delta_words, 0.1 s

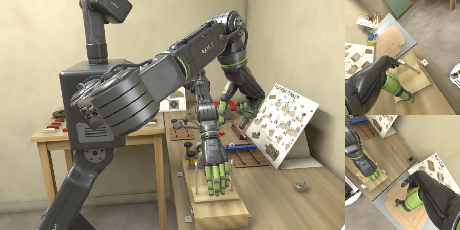R 136 238 693, -32 94 -12, 88 34 32, 26, tips 15 18 124, 15 75 126, 7 44 74, -10 40 66, -22 39 60. L 96 490 852, 2 100 1, -6 -1 100, 96, tips 15 12 123, 21 -106 124, 4 -106 125, -13 -107 121, -28 -105 102. Base. Camera 1407, -1 29 96, 100 5 0

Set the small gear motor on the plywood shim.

R right 0t500500500i500500500m500500500r500500500l500500500 L right 1 up 18 away 1 tipaway 0 close 3t500492502i500504501m500502500r500503500l500502501 B500500500
